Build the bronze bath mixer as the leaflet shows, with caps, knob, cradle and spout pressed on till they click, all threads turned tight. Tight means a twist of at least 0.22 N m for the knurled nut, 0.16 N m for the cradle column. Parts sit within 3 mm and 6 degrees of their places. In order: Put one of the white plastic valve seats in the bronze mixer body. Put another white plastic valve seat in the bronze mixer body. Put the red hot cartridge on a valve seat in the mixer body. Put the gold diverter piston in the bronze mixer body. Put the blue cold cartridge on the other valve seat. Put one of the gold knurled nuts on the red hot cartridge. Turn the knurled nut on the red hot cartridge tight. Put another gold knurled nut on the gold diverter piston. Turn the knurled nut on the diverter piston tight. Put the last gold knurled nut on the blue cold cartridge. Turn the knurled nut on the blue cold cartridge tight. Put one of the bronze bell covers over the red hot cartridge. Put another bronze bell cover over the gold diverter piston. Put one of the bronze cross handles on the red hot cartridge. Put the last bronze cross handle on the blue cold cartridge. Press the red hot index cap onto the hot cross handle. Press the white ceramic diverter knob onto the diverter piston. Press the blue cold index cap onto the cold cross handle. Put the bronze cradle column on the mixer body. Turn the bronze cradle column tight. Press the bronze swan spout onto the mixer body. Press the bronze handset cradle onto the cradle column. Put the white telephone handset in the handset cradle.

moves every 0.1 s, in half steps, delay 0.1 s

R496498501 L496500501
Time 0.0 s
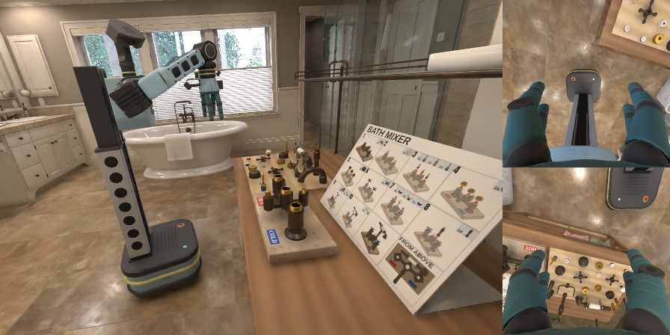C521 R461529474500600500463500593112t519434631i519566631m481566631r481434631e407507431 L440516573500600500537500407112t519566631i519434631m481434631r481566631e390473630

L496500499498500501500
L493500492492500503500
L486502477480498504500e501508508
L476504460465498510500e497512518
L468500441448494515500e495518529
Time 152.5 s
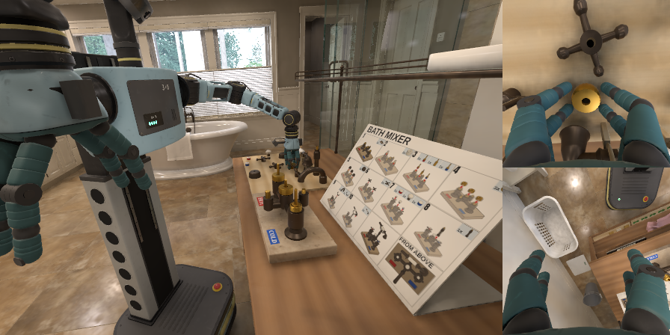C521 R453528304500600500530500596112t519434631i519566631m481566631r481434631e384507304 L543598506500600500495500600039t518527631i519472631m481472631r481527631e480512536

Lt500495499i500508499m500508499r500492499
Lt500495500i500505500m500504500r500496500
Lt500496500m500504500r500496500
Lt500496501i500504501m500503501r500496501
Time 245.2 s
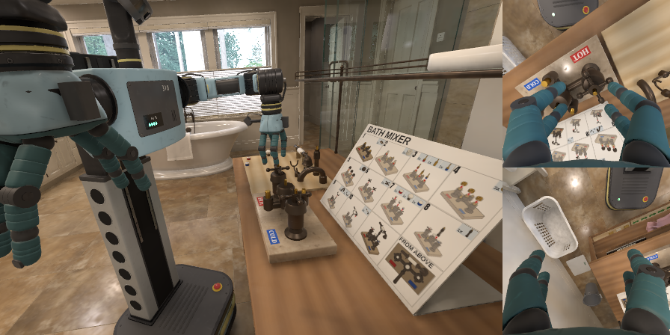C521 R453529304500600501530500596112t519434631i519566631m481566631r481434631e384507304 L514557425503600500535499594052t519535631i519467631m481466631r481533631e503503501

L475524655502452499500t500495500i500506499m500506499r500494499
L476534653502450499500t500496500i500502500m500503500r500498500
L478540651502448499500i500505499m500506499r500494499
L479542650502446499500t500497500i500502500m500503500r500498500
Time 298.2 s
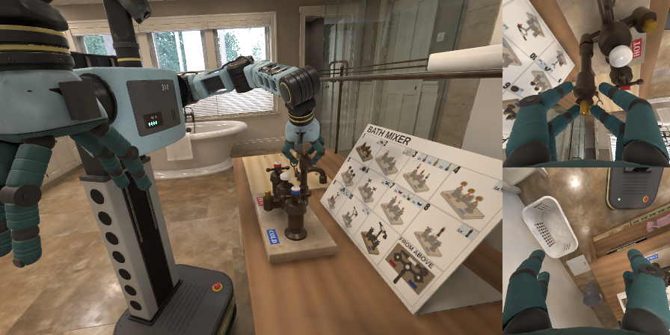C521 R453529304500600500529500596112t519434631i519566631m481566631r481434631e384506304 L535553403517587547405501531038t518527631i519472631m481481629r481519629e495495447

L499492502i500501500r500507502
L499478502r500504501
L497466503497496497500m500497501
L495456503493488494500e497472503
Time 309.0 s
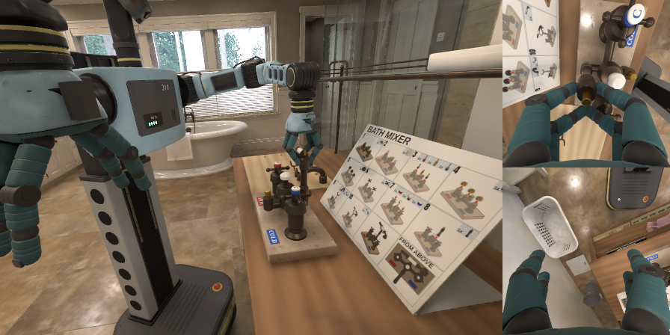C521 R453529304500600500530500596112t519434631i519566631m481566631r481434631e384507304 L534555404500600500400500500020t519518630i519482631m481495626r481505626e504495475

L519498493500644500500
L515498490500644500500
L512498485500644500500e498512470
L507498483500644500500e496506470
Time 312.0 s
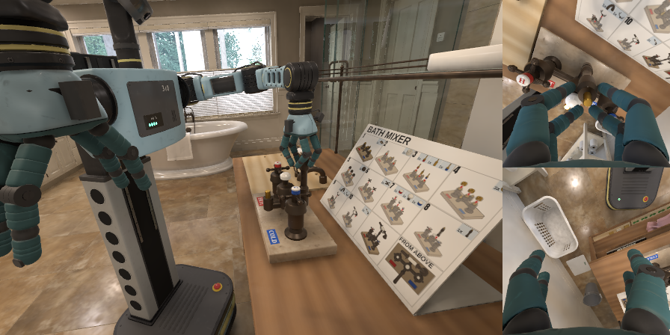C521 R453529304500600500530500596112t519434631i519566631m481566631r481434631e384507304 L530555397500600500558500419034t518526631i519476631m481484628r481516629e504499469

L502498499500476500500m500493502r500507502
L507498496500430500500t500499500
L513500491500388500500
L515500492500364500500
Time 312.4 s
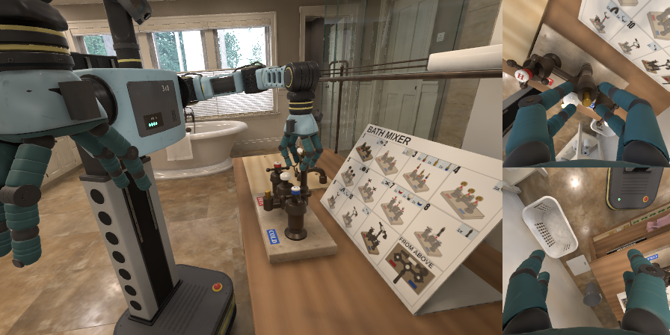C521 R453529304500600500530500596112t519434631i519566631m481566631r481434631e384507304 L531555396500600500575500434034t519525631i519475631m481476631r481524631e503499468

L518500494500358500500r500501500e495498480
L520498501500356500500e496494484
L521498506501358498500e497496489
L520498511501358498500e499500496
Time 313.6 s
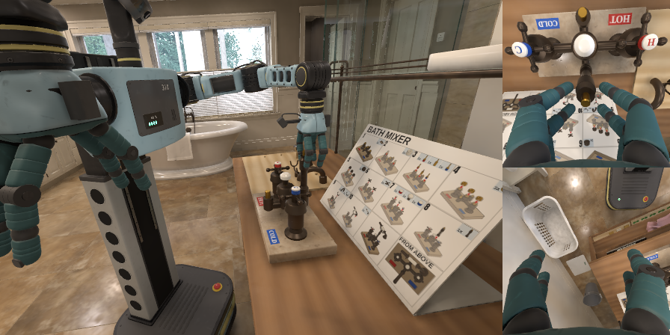C521 R453529304500600500530500596112t519434631i519566631m481566631r481434631e384507304 L538555401500600500474500596034t519525631i519475631m481476631r481525631e504498470

L484498521500356500500
L481498516500358500500
L478498511500358500500
L477498508500356500500e499488510
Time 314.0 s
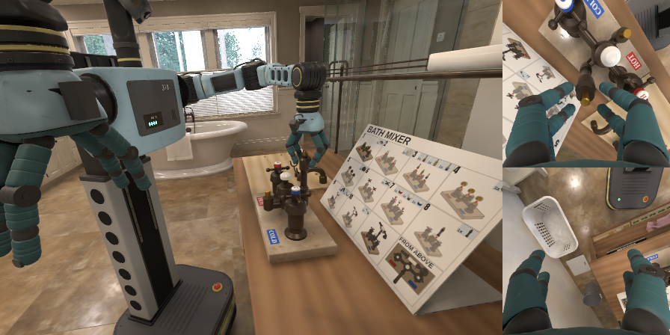C521 R453529304500600500530500596112t519434631i519566631m481566631r481434631e384507304 L536555404500600500410500543034t519525631i519475631m481476631r481525631e504496474

L476498504500356500500e498486506
L477500500500356500500e498486501
L479500494498358499500e499492496
L480500489498358499500e496488491
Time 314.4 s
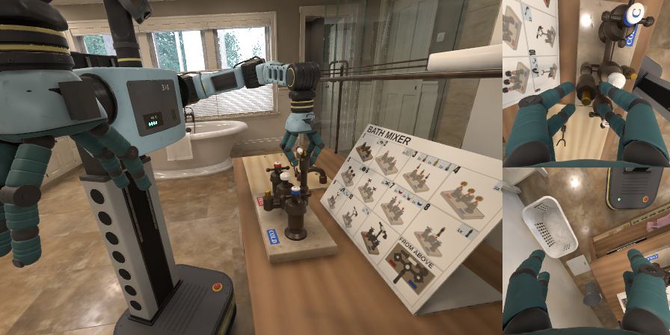C521 R453529304500600500530500596112t519434631i519566631m481566631r481434631e384507304 L532555404500600501408500460034t519525631i519475631m481476631r481525631e504493475

L483498485500356500500
L486498484500356500500
L492498485500382500500
L494500492498428499500
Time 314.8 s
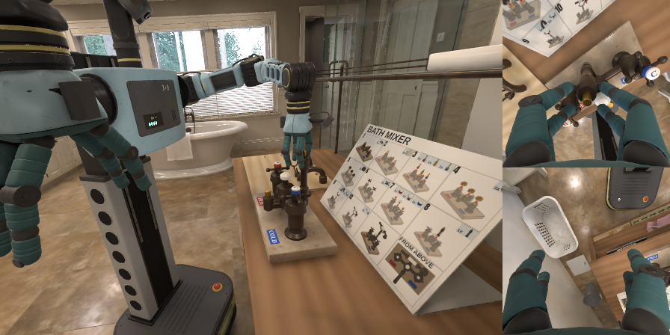C521 R453529304500600500530500596112t519434631i519566631m481566631r481434631e384507304 L530555401500600500470500405034t519525631i519475631m481476631r481525631e503492473

Lt500489500i500511500m500511500r500488500
hold
Lt500488500i500512500m500511500r500489500
Lt500497498i500505498m500505498r500495498
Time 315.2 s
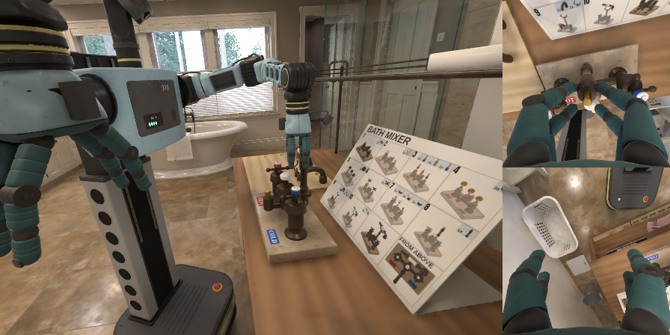C521 R453529304500600500530500596112t519434631i519566631m481566631r481434631e384507304 L529555400500600500491500400023t519520632i519481631m481484631r481516631e503492472

Lt500487493i500520490m500516491r500484491
Lt500478488i500533480m500527482r500473482
L500498506500526500500t500476488i500535479m500527482r500473482
L503496513500570500500t500473488i500536479m500523486r500477486e501498502
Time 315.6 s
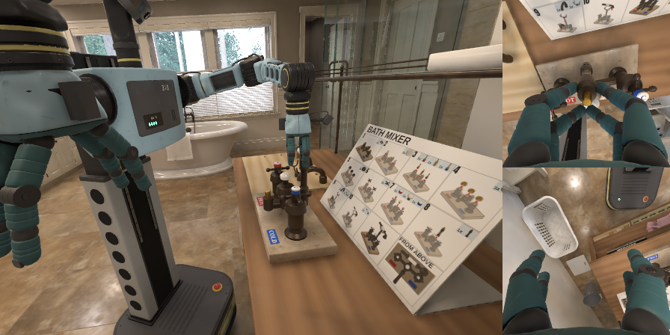C521 R453529304500600500530500596112t519434631i519566631m481566631r481434631e384507304 L529555400500600500490500400020t519519630i519482630m481495625r481505626e503492472

L507496519500612500500t500474488r500478486
L511496522500636500500
L516496519500644500500
L519496515498644499500e502510507
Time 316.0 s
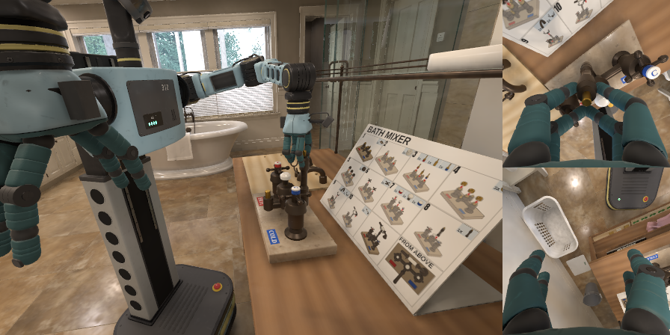C521 R453529304500600500529500596112t519434631i519566631m481566631r481434631e384507304 L530555403500600500433500426020t519518630i519482630m481495626r481505626e504494475

L520498511498644499500e502508501
L521496506498644499500
L520496501500644500500
L519496497500644500500
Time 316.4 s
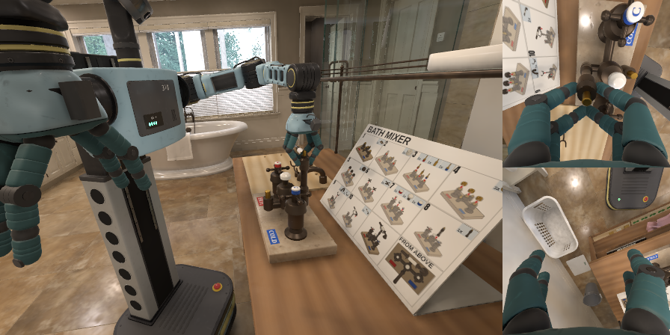C521 R453529304500600500530500596112t519434631i519566631m481566631r481434631e384507304 L534555404500600500400500503020t519518630i519482630m481495626r481505626e504495475

L517496492498644499500e499510479
L514498487498644499500e498508477
L510496484498644499500e498508470
L507496483500644500500e496510470
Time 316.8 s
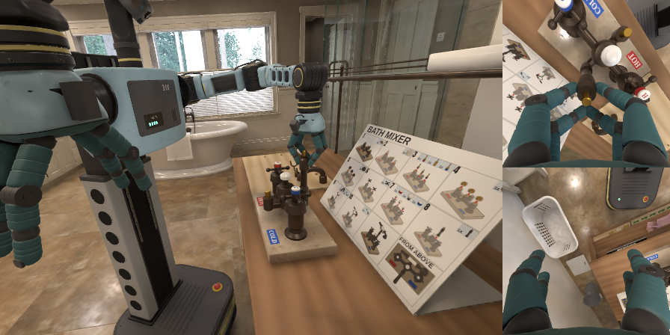C521 R453529304500600500529500596112t519434631i519566631m481566631r481434631e384506304 L538556403500600500437500578020t519518630i519482631m481495626r481505626e504497471

L501496482500644500500e496510468
L497496481500646500500e493504471
L491498481500646500500
L486496484500644500500
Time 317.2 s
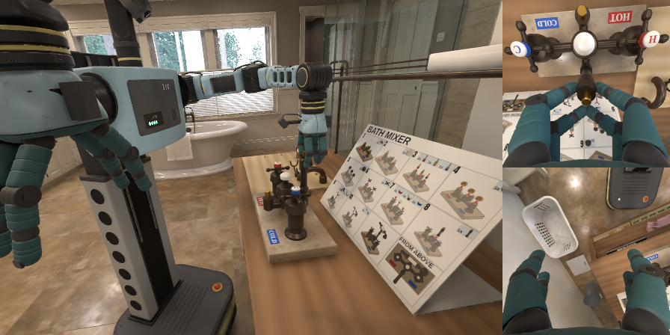C521 R453529304500600500530500596112t519434631i519566631m481566631r481434631e384507304 L539556399500600500518500598020t519518630i519482631m481495626r481505626e503498467

L483496487500644500500
L480498490500644500500e497502489
L477498494500644500500e498498493
L475496500500644500500
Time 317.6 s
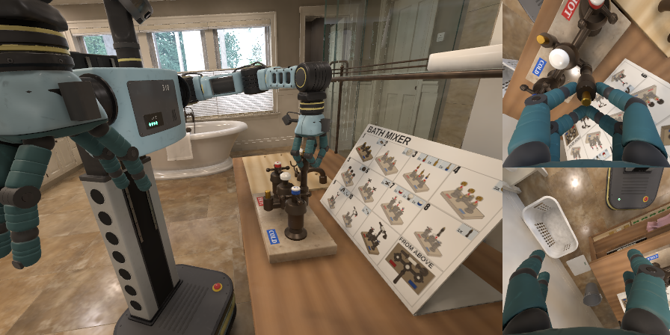C521 R453529304500600500530500596112t519434631i519566631m481566631r481434631e384507304 L536556395500600500586500550020t519518630i519482631m481495626r481505626e503499465

L474498503500644500500
L475498508500644500500
L476498514501644498500i500537477m500522485e505504514
L478498519501644498500e505496514
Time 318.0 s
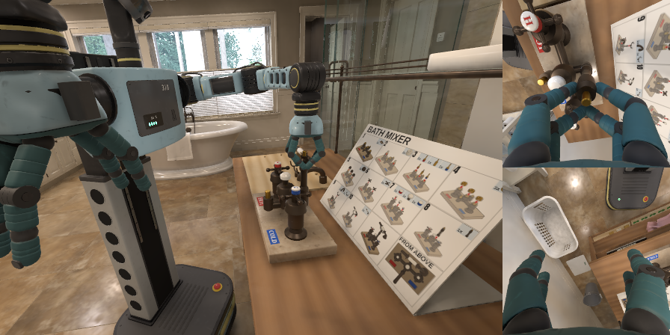C521 R453529304500600500530500596112t519434631i519566631m481566631r481434631e384507304 L532556395500600499595500467020t519518630i519482631m481495626r481505626e503500467

L485498519500618500500
L490496514502574501500
hold
hold
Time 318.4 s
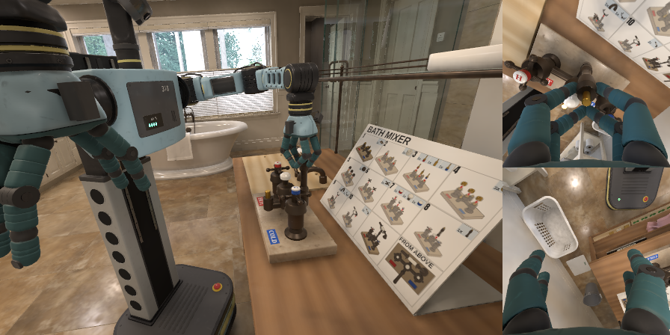C521 R453529304500600500530500596112t519434631i519566631m481566631r481434631e384507304 L530556397499600500557500418020t519518630i519482631m481495626r481505626e504500469

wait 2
Lt500487495i500520491m500512493r500488493
Lt499500500i500499500m500499500r500499500
Lt500502500i500498500m500498500r500502500
Lt500504500i500496500m500496500r500504500
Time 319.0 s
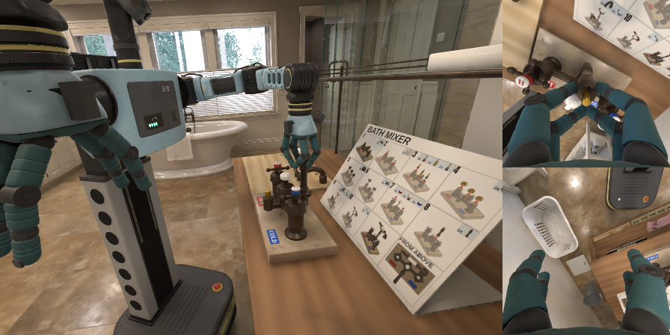C521 R453529304500600500530500596112t519434631i519566631m481566631r481434631e384507304 L530555397500600500556501417024t518520631i519480631m481493627r481506627e504500469

Lt500506500i500494500m500489502r500511502
L499500504t500506500m500487503r500513503
Lt500504500i500497500m500487503r500513503
Lt500500501m500490503r500510503
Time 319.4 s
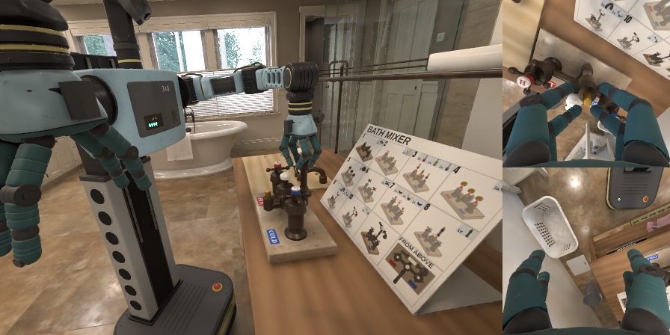C521 R453529304500600500530500596112t519434631i519566631m481566631r481434631e384507304 L530555397500600500556501417035t519527631i519475631m481482629r481518629e504500469

L502500501498476499500
L505498495498432499500m500496501r500504501
L511498490500392500500t500499500
L515498492500372500500e496500476
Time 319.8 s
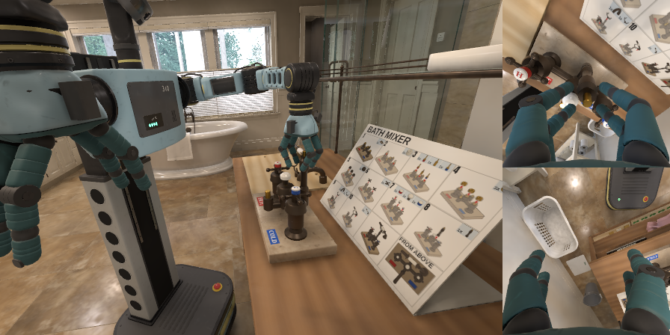C521 R453529304500600500530500596112t519434631i519566631m481566631r481434631e384507304 L531555396500600500579500439034t519525631i519475631m481476631r481524631e504500468

L518500494500366500500e496496478
L519498499500364500500e496496484
L520500503500364500500e495496486
L519498507500364500500
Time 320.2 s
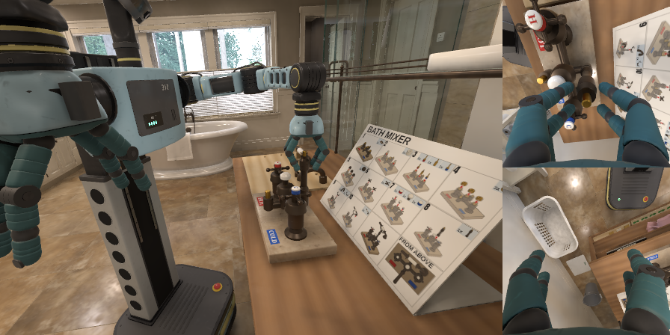C521 R453529304500600500529500596112t519434631i519566631m481566631r481434631e384506304 L535555395499600500599501515033t519525631i519475631m481475631r481524631e503499465

L518498511501366498500
L515498514501366498500
L511498520500364500500e502496509
L508500523500364500500e503494513
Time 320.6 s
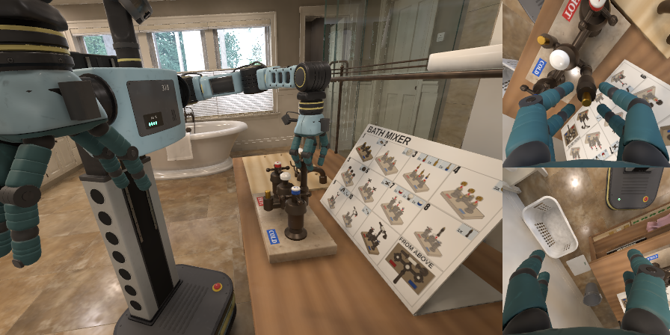C521 R453529304500600500530500596112t519434631i519566631m481566631r481434631e384507304 L538555397500600500558500582033t519525631i519475631m481475631r481524631e503499466

L506498524500364500500e502490515
L502500523500366500500
L498498522500364500500
L492498523500364500500
